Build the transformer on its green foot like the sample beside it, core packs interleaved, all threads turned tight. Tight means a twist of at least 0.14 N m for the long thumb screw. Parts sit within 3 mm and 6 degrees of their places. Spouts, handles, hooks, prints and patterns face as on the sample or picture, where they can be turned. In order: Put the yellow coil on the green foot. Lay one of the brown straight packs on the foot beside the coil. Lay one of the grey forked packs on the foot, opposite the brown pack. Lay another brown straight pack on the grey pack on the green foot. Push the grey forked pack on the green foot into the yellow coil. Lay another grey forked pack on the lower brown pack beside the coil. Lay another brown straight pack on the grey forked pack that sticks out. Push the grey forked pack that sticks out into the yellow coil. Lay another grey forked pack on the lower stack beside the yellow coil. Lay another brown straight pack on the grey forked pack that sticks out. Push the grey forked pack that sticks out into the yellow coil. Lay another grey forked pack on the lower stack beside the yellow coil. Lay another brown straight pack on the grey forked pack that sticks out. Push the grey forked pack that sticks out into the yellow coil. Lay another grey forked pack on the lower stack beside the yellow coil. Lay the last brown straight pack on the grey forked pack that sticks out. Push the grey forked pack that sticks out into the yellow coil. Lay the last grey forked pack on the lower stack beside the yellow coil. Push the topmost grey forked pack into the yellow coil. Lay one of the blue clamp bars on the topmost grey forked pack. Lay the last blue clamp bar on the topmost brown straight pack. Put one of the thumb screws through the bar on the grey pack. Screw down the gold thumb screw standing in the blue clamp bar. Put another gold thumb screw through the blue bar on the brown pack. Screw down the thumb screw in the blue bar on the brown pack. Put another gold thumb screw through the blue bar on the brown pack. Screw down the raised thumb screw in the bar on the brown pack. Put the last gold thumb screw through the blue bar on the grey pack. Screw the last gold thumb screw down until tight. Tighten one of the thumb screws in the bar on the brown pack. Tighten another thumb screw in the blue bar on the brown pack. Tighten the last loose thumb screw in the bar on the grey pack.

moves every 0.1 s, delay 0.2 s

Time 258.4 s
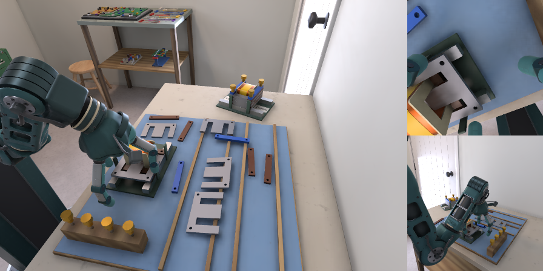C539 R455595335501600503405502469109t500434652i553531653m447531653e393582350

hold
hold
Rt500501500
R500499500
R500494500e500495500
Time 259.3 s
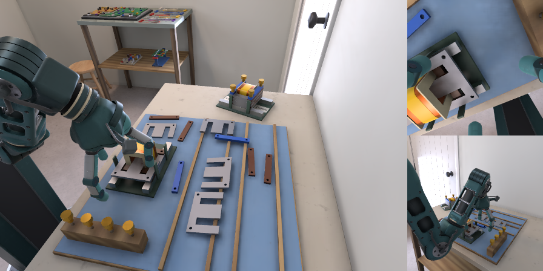C539 R454588334501600503405502469106t500438653i553531653m447531653e396578348

R500490500e498488501
hold
R500500500
hold
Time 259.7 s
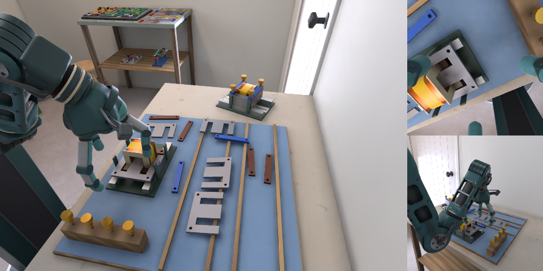C539 R454581334501600503405502469106t500438653i553531653m447531653e396571348

hold
R506497509499494500500
R512496519498486500500
R522498533496474500500
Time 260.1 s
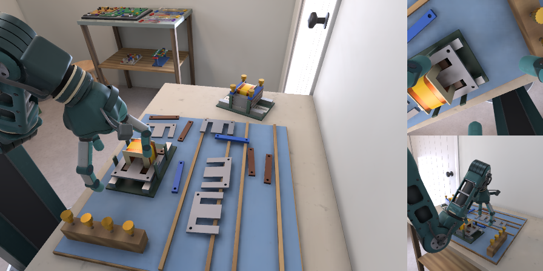C539 R454581334501600503405502469106t500438653i553531653m447531653e396571348

R529501543495466500500
R532505549495462499500
R532507550495461498500
R532510549495460497500
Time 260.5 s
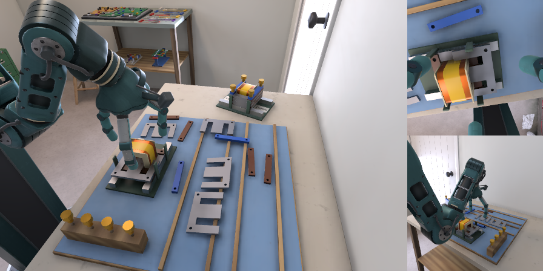C539 R464581348500600497424498435106t500438653i553531653m447531653e403569350

R532512549496460496500
R532515548497461496500
R531518547497462496500
R529524543498465495500
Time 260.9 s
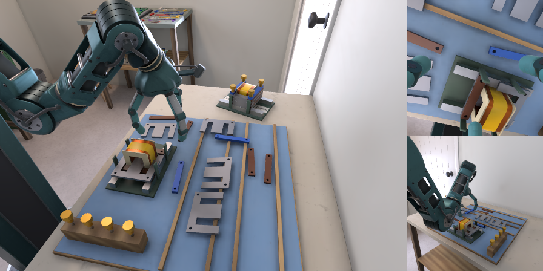C539 R478586368507599492471494405106t500438653i553531653m447531653e413566356

R525529538499470496500
R517528525500479497500
R509523512500489498500
R503513503
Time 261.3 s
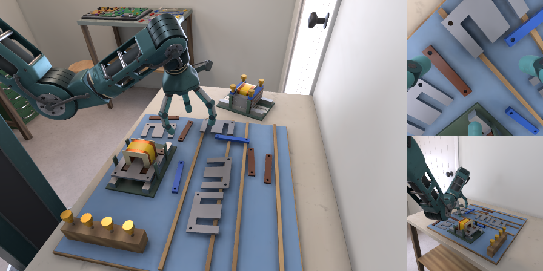C539 R489596385516599493517491402106t500438653i553531653m447531653e421561363

R500505500
hold
hold
hold
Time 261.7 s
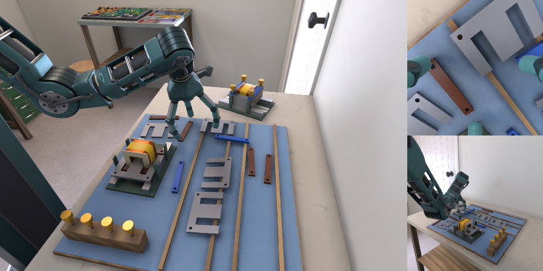C539 R490601387517598495522491403106t500438653i553531653m447531653e422561364

hold
R501503500
R502506501
R502508501500499501500
R502507500
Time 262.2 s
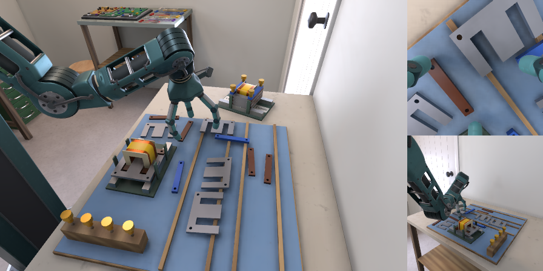C539 R491601387517598495522491403106t500438653i553531653m447531653e422561364

R501505499
R501503499
hold
hold
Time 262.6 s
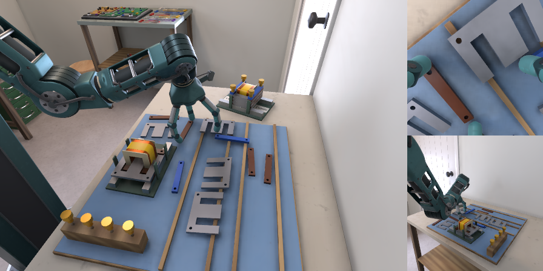C539 R491604387516598495523491403106t500438653i553531653m447531653e422560364

Rt500502500i499499500m502499500
R500501500t500508500i494497500m507496500
Rt500511500i491495500m510494500
R500501500t500510500i491495500m509495500
R500501500t500507500i497498500m504498500
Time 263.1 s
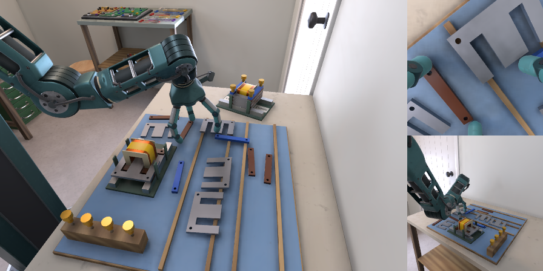C539 R492604387517598495523491403102t500440653i552530653m449530653e422560364

Rt500495500i496498500m500500499
Rt500501500i493496499m508495500
Rt500508499i485491497m517490498
Rt500515498i481489495m523487496
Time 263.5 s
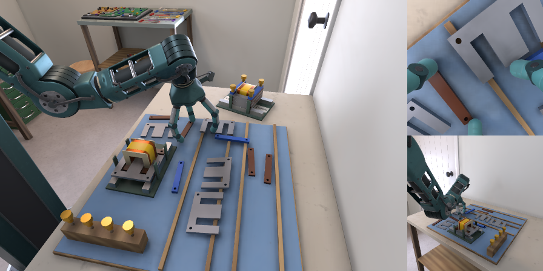C539 R491604387517598495523491403091t500444653i544525653m452528652e422560364

hold
Rt500521498i488493497m525485495
Ri494497499
Rt500520498
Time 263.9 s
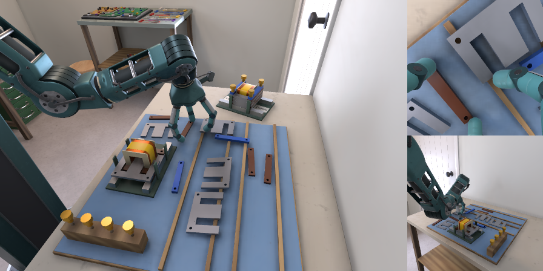C539 R491604387516598495523491403076t500444652i525515648m453527652e422560364

hold
hold
R500500500
R500499500
R500497500
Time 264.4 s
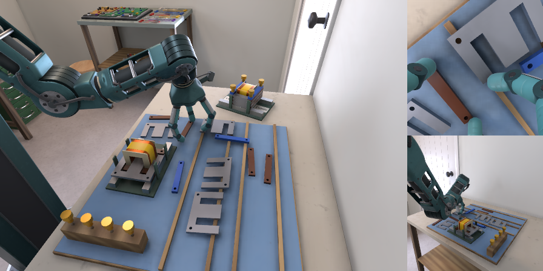C539 R491604387516599495523491403073t500444652i521512648m453527652e422560364

R500494500
R500491500
R500489500
R500489500
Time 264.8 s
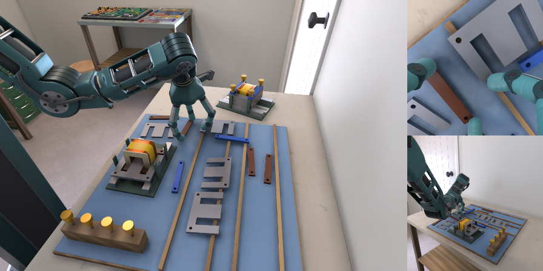C539 R491603387517598495523491403073t500444652i521512648m453527652e422560364

R500490500
R500494500
hold
hold
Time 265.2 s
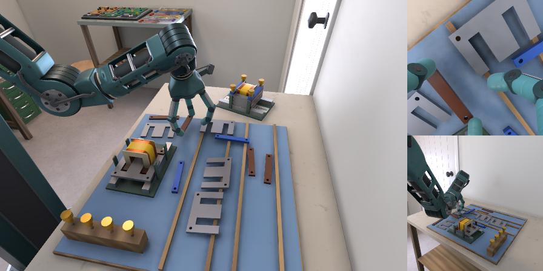C539 R491599387517598495523491403073t500444652i521512648m453527652e423560364

R505491494500502500500
R510480486500504500500
R511469472501511500500
R507465460501519501500
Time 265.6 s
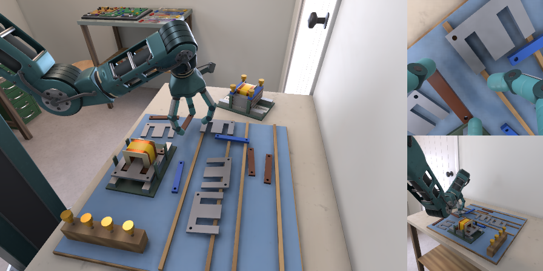C539 R492598386517598495522491403073t500444652i521512648m453527652e424559364

R497467451501528502500m524484495
R487473447500534502500m524484495
R477482445500539502500m524484495
R472487446501541501500m524484495
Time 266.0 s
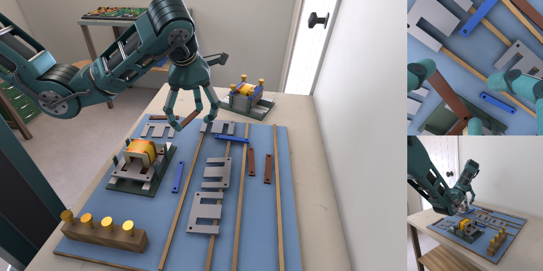C539 R494583369513599491491493401073t500444652i521512648m453527652e428557358

R466495448502541501500m524484495
R462501451501541501500m524484495
R457509457501540501500m524484495
R455516463501538501500m524484495
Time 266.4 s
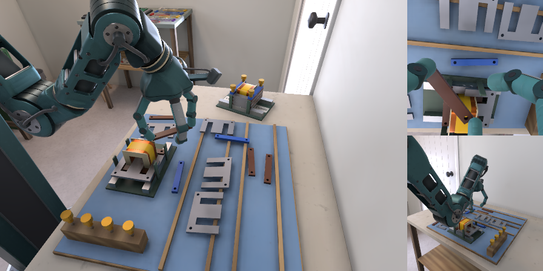C539 R481579346505599489438494422073t500444652i521512648m453527652e419562350

R454527475501532501500m524484495
R456533486500524501500m524484495
R466531497500514500500m524484495
R478523503500506500500m524484495
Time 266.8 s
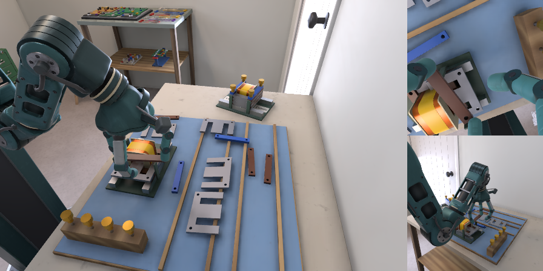C539 R462587333499599490408495461073t500444652i521512648m453527652e402569349

R490513504m524484495
Rm524484495
Rm524484495
Rm524484495
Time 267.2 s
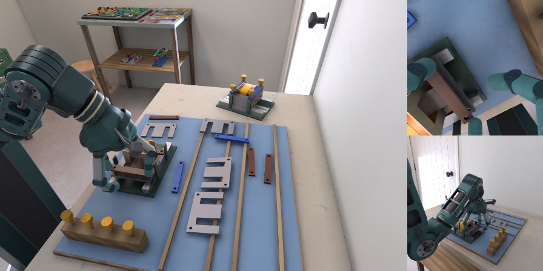C539 R454595334498599490405495469073t500444652i521512648m453527652e387573354

R500500500500501500500m524483495
R501501501500503500500m524483495
R501502502500505500500m524483495
R501502504500504500500m524483495
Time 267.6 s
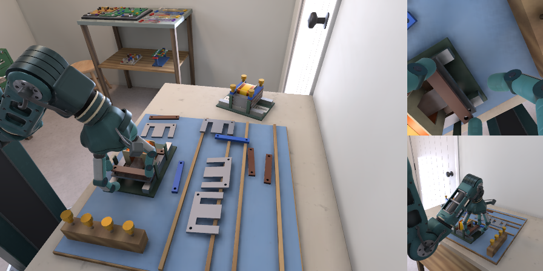C539 R454595334498599490405495470073t500444652i521512648m453527652e387573354

R501502505500502500500m524483495
R500501504m524483495
R499500502m524483495
R500499502500497500500m524483495
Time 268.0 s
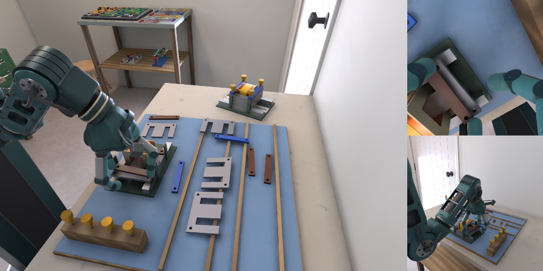C539 R455596335497599490403495475073t500444652i521512648m453527652e386573355

R501500502500494500500m524483495
R502500502m524483495
Rm524483495
R501500500m524483495
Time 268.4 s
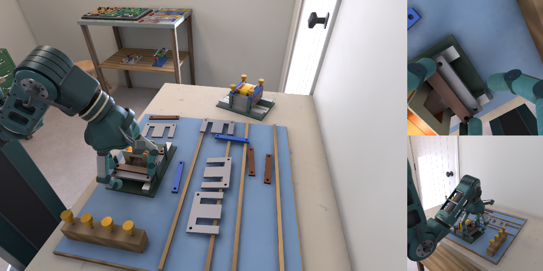C539 R455596336498599490405495470073t500444652i521512648m453527652e386573355

Rm524483495
Rm524483495
Rm524483495
R500500500m524483495
Rm524483495
Rt500515499m518487497
Rt500505500m506495500
Rt500499500i500500501m499500500
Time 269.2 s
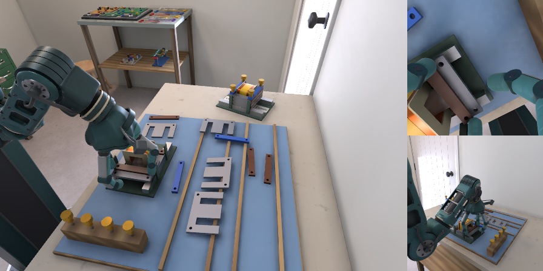C539 R455596336498599490405495470073t500444652i521512648m453527653e386573355

Rt500498500i501501502m499501500
Rt500497500i502501502m498501500
Rt500497500i502501502m497502500
Rt500494500i509505503m494503500
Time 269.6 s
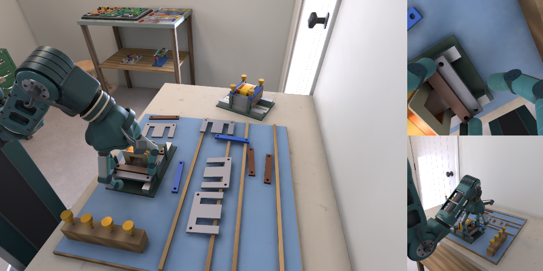C539 R455596336498599490405495470073t500444652i521512648m453527653e386573355

Rt500494500i520511503m496502500
Rt500494500i523514502m498501500
Rt500495500i520511501
Ri512507500
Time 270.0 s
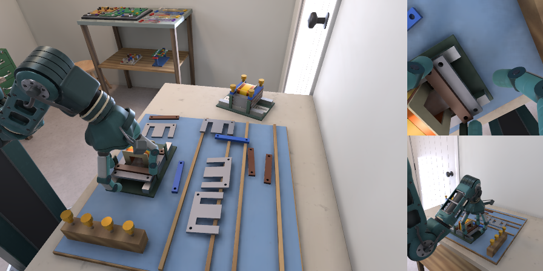C539 R455596336498599490405495470087t500439653i530517652m448530653e386573355

Rt500496499i507504499
Rt500496499
Rt500496499
hold
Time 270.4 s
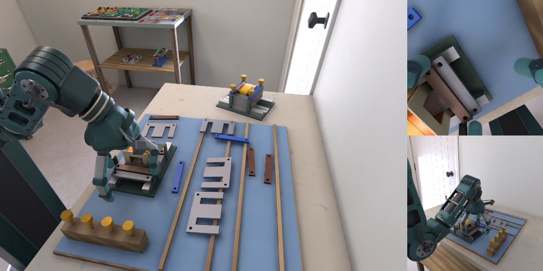C539 R455596336498599490405495470103t500437653i549529653m448530653e386573355

hold
R501494500506499499500t500491499i506503500m495503500
R501488499513500497500t500486499i508505500m493504500
R501488502522500495500t500485498
R502493507528500494500t500496500
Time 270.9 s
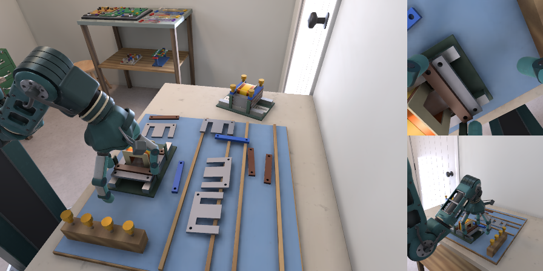C539 R455596336498599490405495470106t500436652i551530652m448530653e387573354

R504500517529500494500t500506501
R507504527525501495500t500510502
R507506530516501497500
R506504526507500498500
